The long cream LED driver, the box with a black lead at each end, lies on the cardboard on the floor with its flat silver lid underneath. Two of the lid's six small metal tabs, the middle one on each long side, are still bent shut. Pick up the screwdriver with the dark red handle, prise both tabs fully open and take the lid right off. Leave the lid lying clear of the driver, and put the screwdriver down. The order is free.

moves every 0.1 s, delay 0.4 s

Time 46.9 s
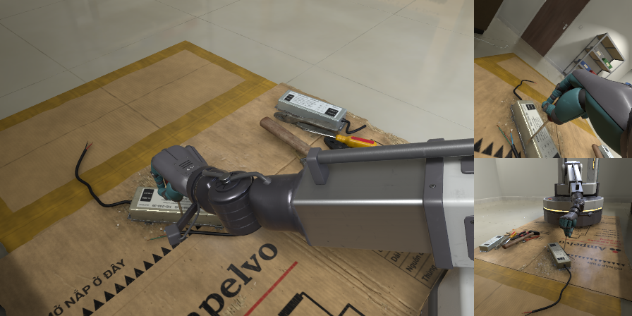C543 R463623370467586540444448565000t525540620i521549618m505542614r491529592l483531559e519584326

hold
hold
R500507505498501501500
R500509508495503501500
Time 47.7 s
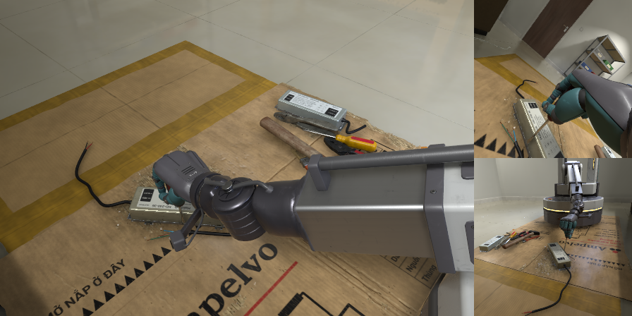C543 R463625370467586539444449565000t525540620i521549618m505542614r491529592l483531559e518585327

R500512510493516502500
R500513510493517501500
R500513509494518501500
R500514510494518501500
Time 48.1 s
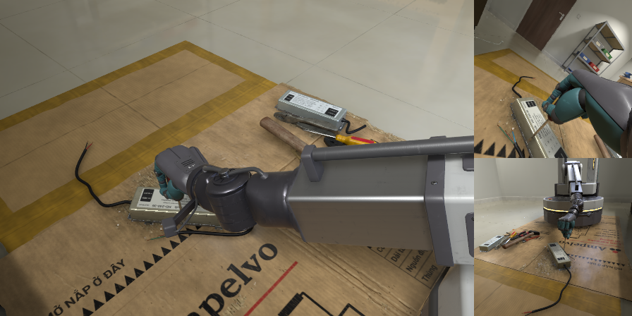C543 R463625373471589535453455576000t525540620i521549618m505542614r491530592l483531559e514583328

R501514510494517500500
R501513510495516500500
R502511508496513500500r500500503
R501509506497509501500r500500503
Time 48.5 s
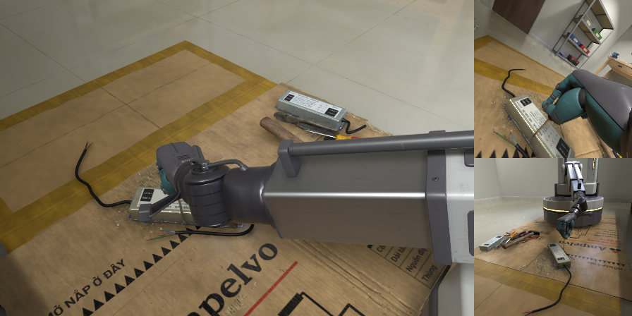C543 R464625375479592534473461588000t525540620i521549618m505542614r491531592l483531559e506581327

R501509505r500499502
Rr501498501
Rr501498499
Rr501499496
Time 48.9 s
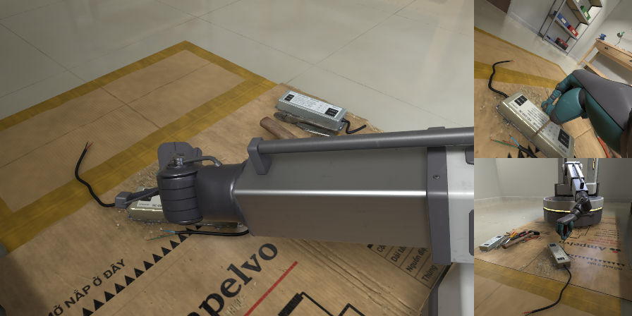C543 R464627377486594531491467594000t526539620i521548618m505539611r491530593l483531559e499580328

R501510504499501500500
R503512506498504501500
R504514508497508503500r500500498
R506514509496513504500r500500497
R507515509495516503500r499499495
